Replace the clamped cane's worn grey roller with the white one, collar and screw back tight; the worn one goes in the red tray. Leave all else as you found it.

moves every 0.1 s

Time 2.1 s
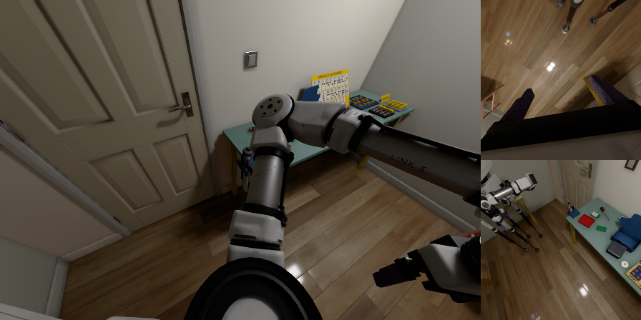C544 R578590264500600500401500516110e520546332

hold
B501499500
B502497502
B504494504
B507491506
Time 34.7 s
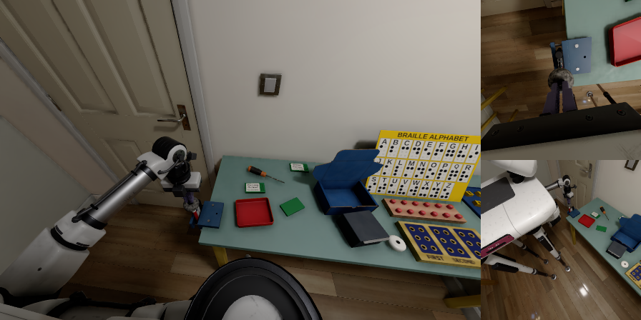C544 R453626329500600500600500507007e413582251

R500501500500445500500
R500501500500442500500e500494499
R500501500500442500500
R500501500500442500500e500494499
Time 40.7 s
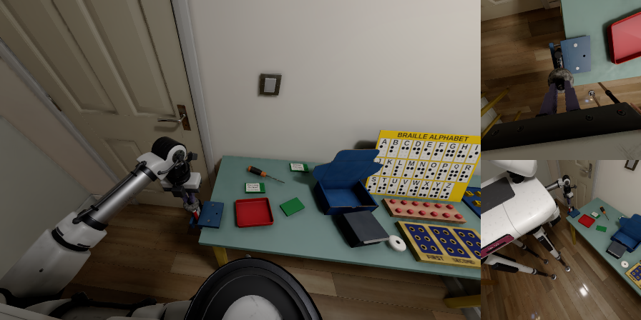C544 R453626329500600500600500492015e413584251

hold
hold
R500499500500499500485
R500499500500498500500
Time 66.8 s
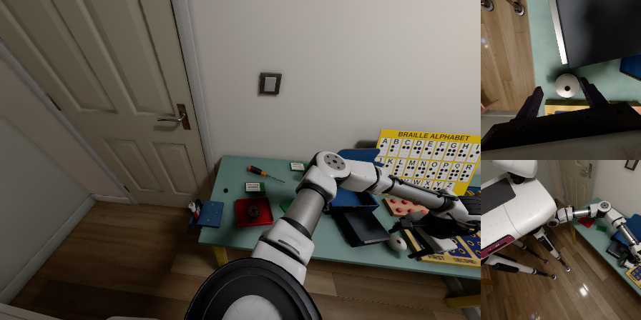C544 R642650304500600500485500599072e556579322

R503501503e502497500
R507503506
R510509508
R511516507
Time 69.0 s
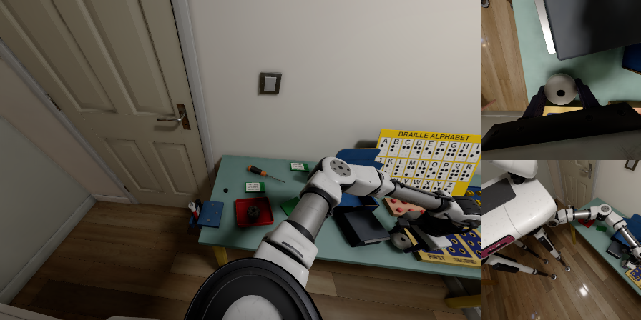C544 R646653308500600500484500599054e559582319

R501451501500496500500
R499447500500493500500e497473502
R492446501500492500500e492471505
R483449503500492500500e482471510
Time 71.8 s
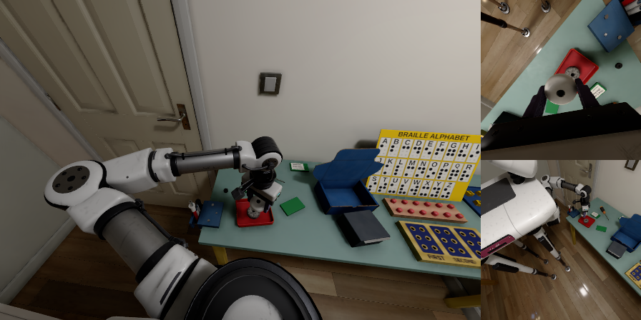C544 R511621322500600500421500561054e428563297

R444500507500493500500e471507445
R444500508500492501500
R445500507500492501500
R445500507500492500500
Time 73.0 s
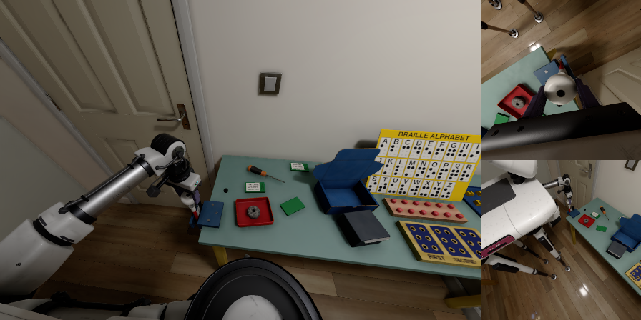C544 R453624329500600500407500537054e413572250

R498506501
R500502500500499500500
hold
hold
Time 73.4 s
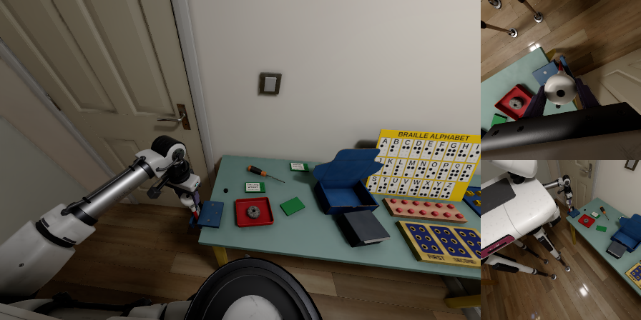C544 R453625329500600500407500536054e413572249

hold
R500502500
R500505500
R500506500
R500507500
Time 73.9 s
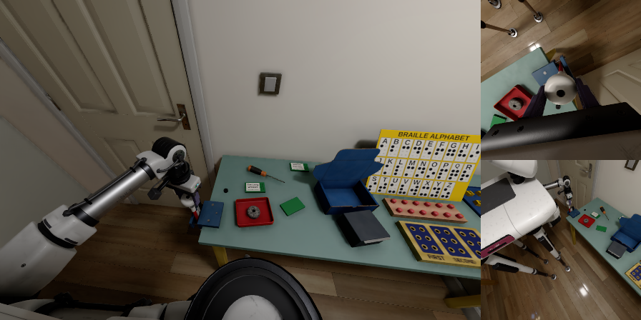C544 R453626329500600500407500536054e413573249

R501510500
R501512500
R501513500
R500513500
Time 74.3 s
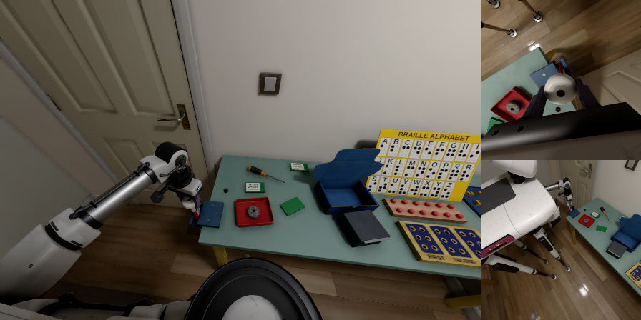C544 R453631329500600500407500536054e413576250

R500510500
R500507500
hold
hold
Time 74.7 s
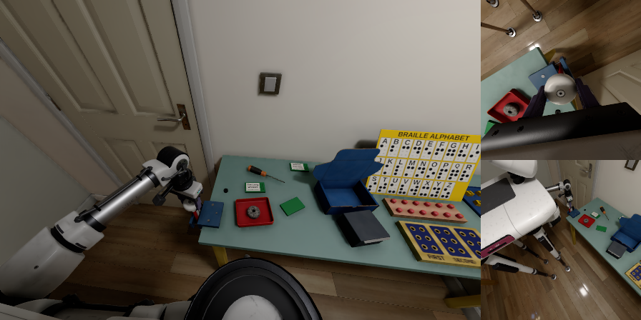C544 R453634329500600500407500536054e413578249

R500501500500500500514
hold
hold
hold
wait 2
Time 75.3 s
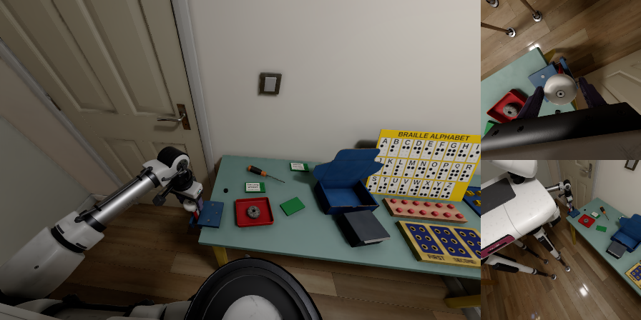C544 R453634329500600500407500536068e413578249

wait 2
R500499500
R500495500
R500488500e501491502
R501479501500497500500e501486503
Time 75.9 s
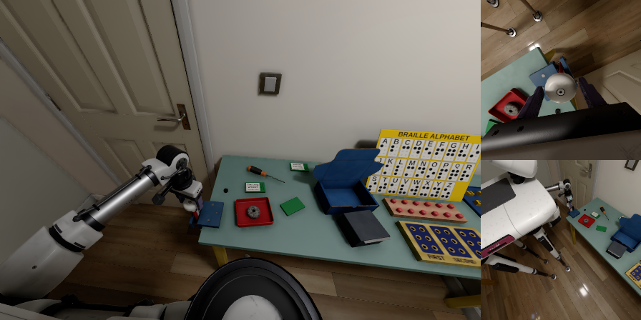C544 R453632329500600500407500536068e413576249

R502472504500494500500e501482505
R508476512500490500500
R516486521500487500500
R523495529500484500500
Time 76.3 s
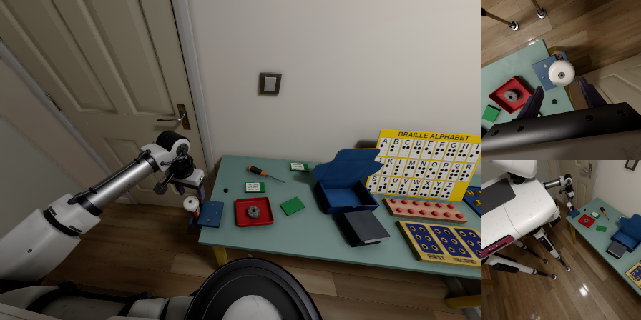C544 R456623333500600500403500524068e413570256

R526499532500482500500
R527500534500482500500e509493544
R527500534500482500500e512491544
R527502534500482500500
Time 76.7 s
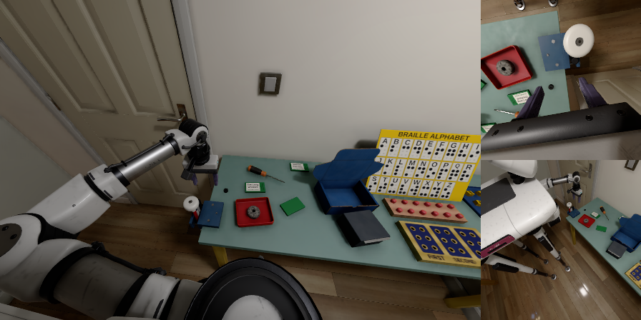C544 R467622347500600500400500499068e417568274

R527505533500482500500
R525512532500482500500
R523520529500482501500
R517530522500482501500e513511527
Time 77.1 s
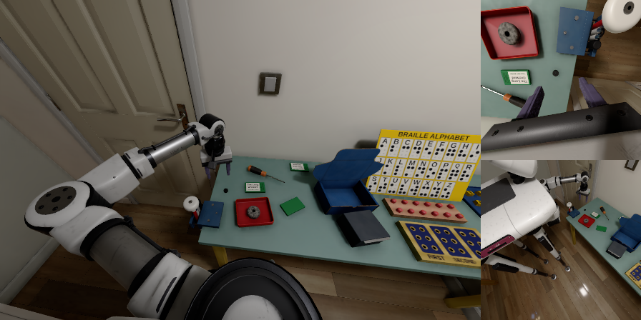C544 R477627361500600499404500473068e423569290

R513537515501482500500e509514518
R506541507501482500500e505518510
R503542502501482500500e502521505
R501538500500484500500e500519502
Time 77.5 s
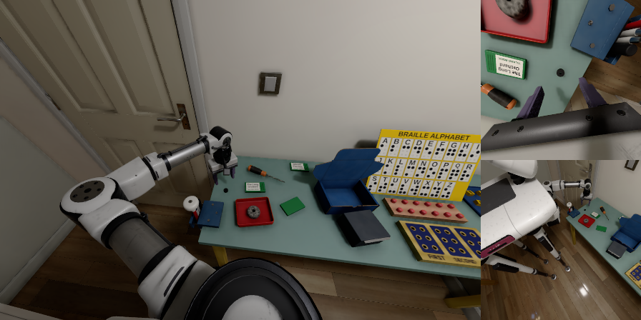C544 R480643365500600500414500449068e426576296

R500532500500487500500
R500523500500490500500
R500513500501494500500
R500506499
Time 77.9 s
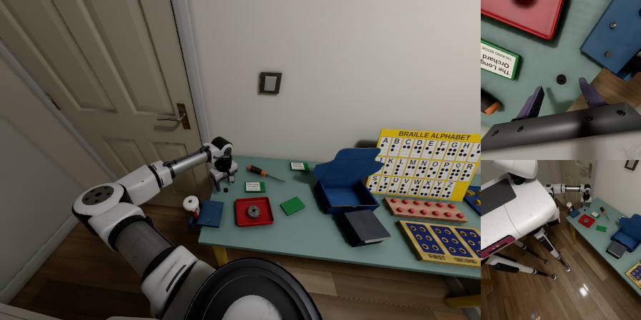C544 R480652365500600500423500436068e426581296

hold
R500500500500500500500
R500500500
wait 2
R500505500500500500464
R500510500
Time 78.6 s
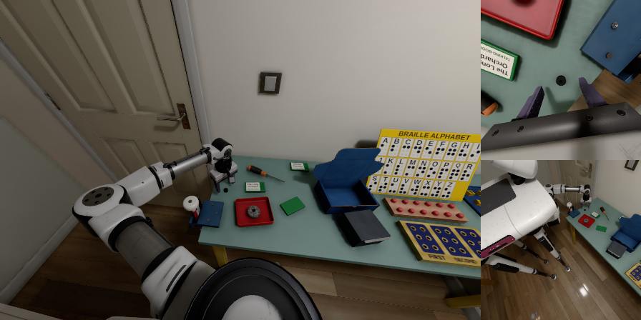C544 R480654365500600500423500436068e426582296

R500514500
R500515500
R500513500
R500509499
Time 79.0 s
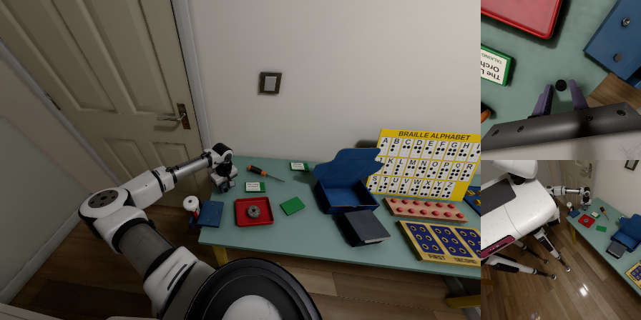C544 R480659365500600500423500436032e427585296

R500504500
R500501500
hold
hold
R500500500500500500485
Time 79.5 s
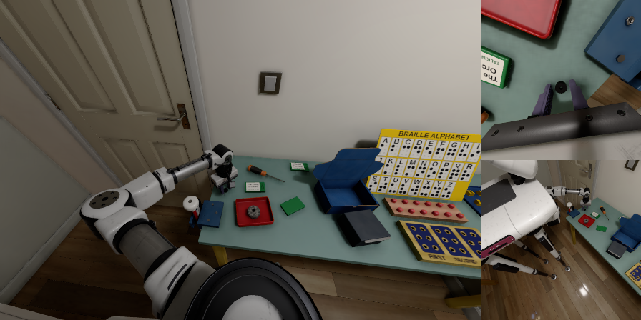C544 R480660365500600500423500436032e427586296

hold
hold
hold
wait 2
R500497500500500500496
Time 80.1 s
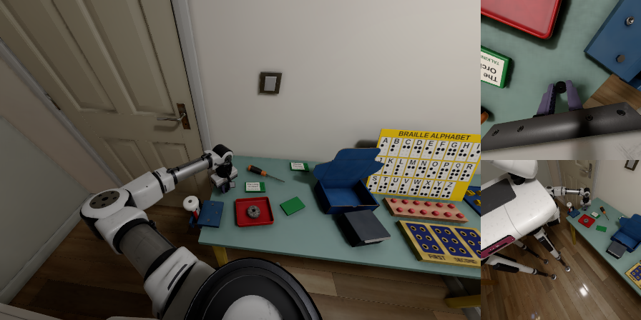C544 R480660365500600500423500436021e427586296

R500492500e500491501
R499481500500498500500
R499469500500495500500
R499458501500489500500
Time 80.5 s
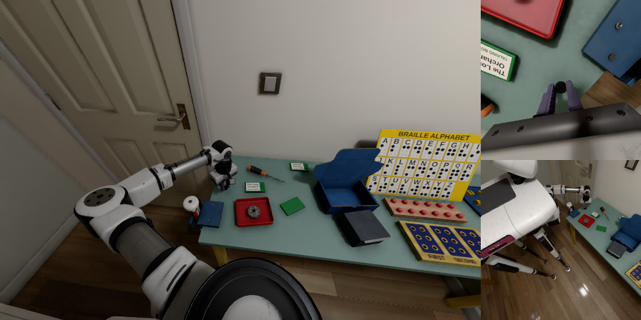C544 R480653365500600500425500434021e426581296

R500450501500483500500
R499446499500479500500e499471497
R496445496500477500500e499468495
R491448490499477500500e495471487
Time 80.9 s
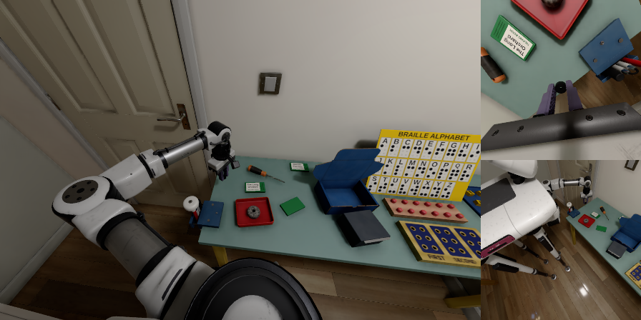C544 R479632364500600500446500416021e425571294

R485453482499477500500e491473477
R478463473500477500500
R472473465500477500500
R468485460500478500500
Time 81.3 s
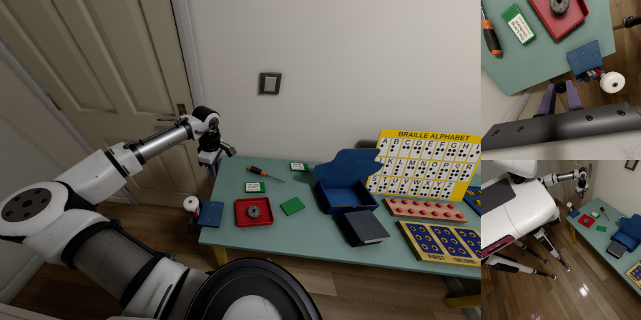C544 R472616354500600500476500403021e420562281

R466494458499478500500e485493447
R467498458499478500500
R469499461500479500500
R474502466500482500500
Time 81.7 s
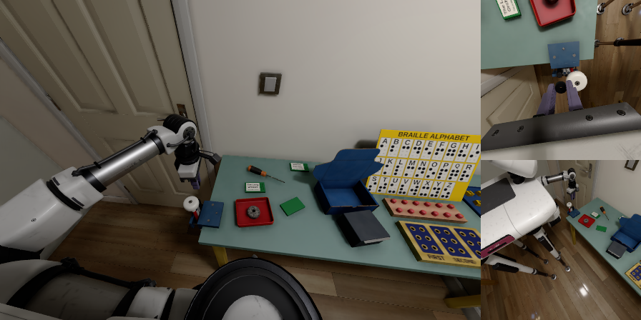C544 R458615336500600500507500400021e415560259

R480506474500486500500
R488508484499490500500
R494509493
R499508499
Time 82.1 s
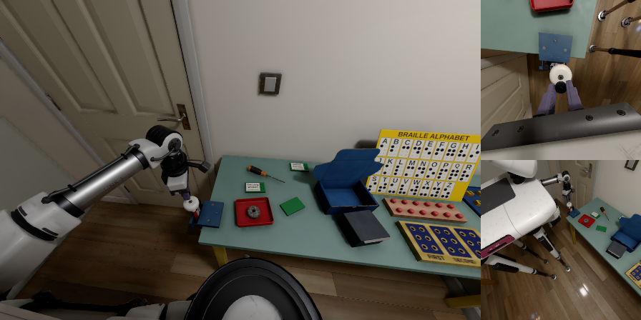C544 R453618329500600500522500402021e414562249

hold
hold
R500500500
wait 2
R500503500e500498499
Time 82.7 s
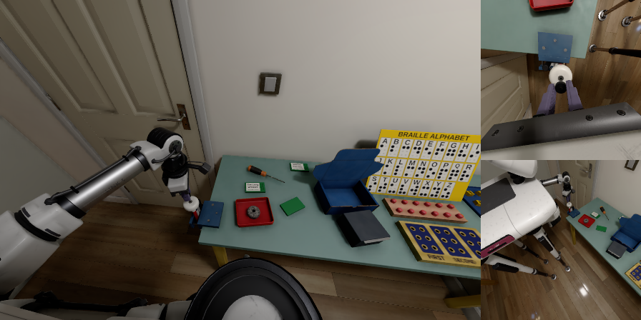C544 R453619329500600500522500402021e414563249

R500508500
R501513500
R501517500
R501516500
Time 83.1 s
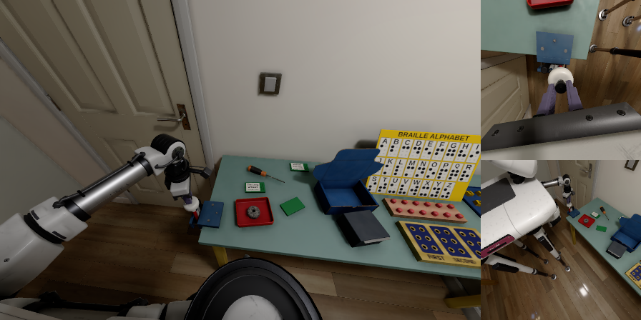C544 R453625329500600500522499402021e414564249

R500512500
R500507500
R500505500
hold
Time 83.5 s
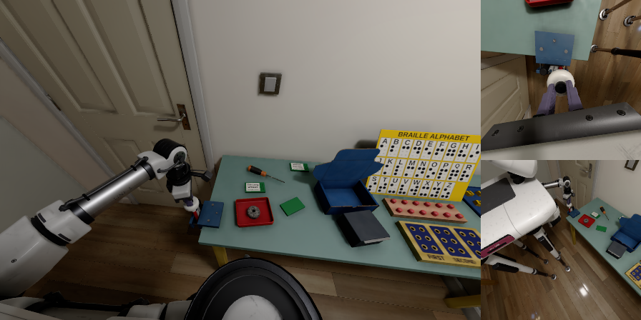C544 R453628329500600500522500402021e414566249

hold
R500501500500500500510
R500501500500500500508
hold
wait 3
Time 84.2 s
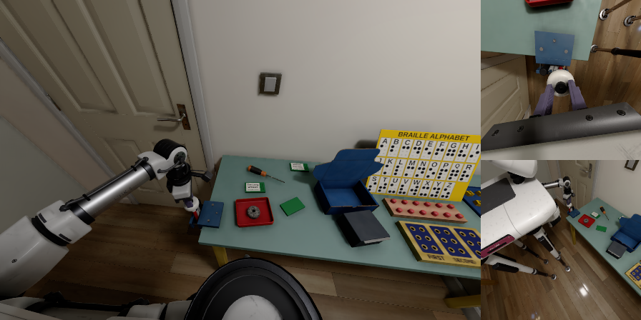C544 R453628329500600500522500402029e414567249

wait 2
R500499500
R500495500
R501490500
R507487502
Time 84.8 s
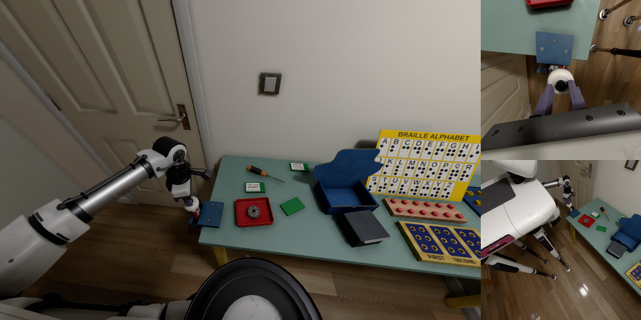C544 R453625329500600500522500402029e414566249

R516487503e502488510
R530492506
R541501508
R541518508
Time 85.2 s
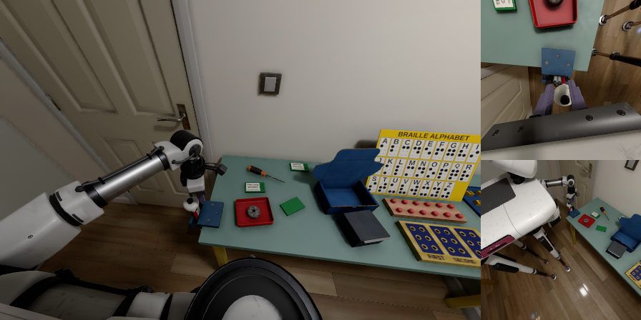C544 R466623332500600500522500402029e415562257

R532533507
R520546504e500520520
R509552501e499523511
R503551499e499525506
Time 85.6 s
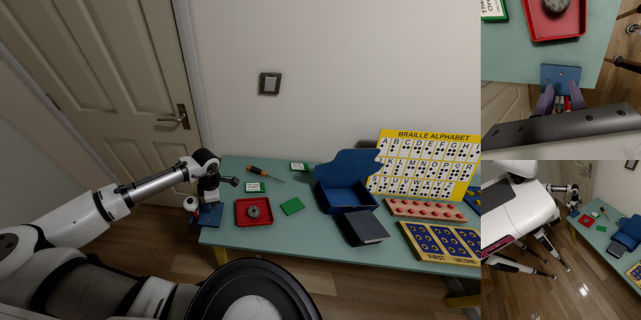C544 R473642333500600499522499402029e415569267

R501545500e500522506
R501534500e500517504
R500524500
R500516500
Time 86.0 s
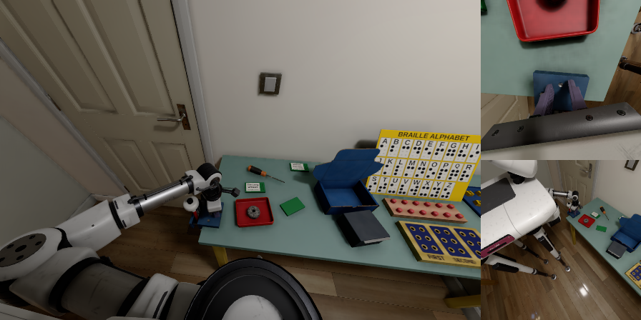C544 R473656333500600500522500402029e415578269

R500510500
R500505500
hold
hold
R500501500500501500471
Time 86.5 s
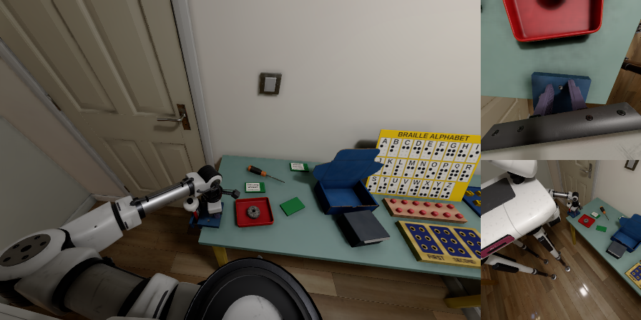C544 R473657333500600500522500402029e415579269

hold
R500501500500500500500
hold
hold
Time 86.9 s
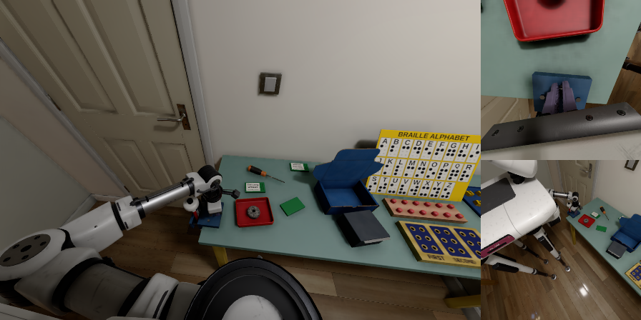C544 R473657334500600500521500402008e415579269

hold
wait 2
R500498499
R500493499
R499484500
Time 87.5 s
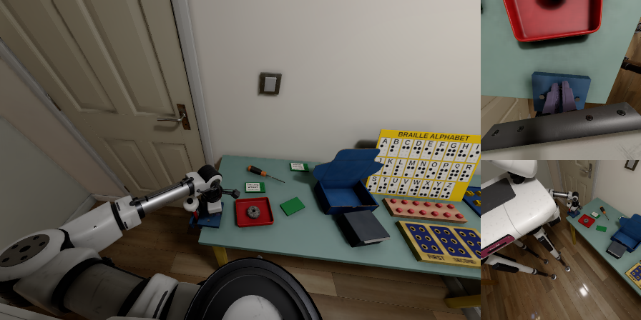C544 R473656333500600500521500402008e415579269

R499475500
R499463500500499500500
R500453500500497500500e501473496
R498446500500493500500e501470493
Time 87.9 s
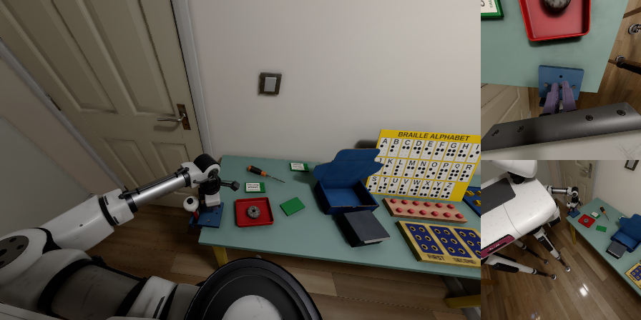C544 R473642333500600500523500403008e415571267

R497444500500490500500e502470492
R490447499500489500500e502473487
R481453497499489500500
R470466494499489500500
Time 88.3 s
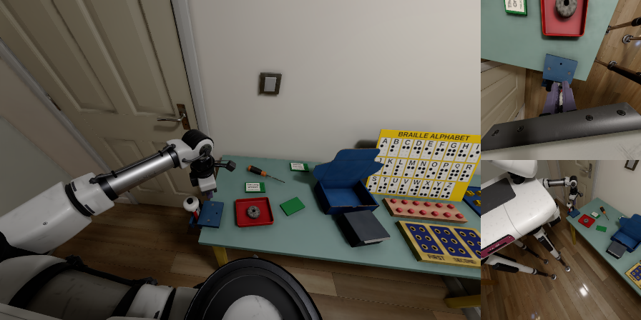C544 R469621332500600500537500407008e415560261

R461483492500489500500
R461497492500490500500
R468505494500492500500
R480509496500495500500
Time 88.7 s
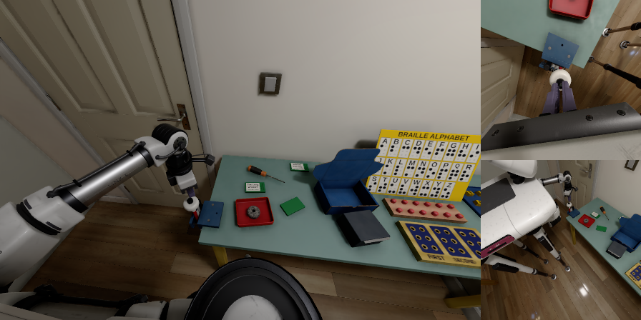C544 R455617329500600500549500413008e415560250

R491511498e500502494
R498508500
R500504500
hold
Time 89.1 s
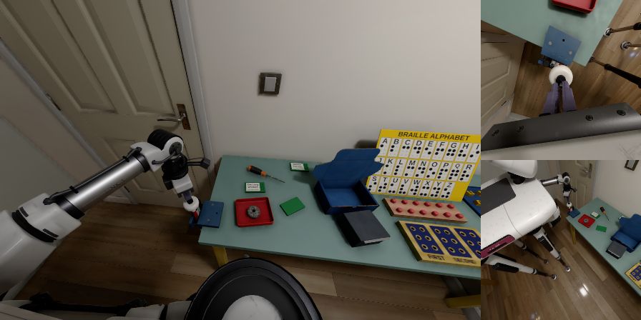C544 R453620329500600500551500414008e414561248

hold
hold
hold
R501502500
R502504501
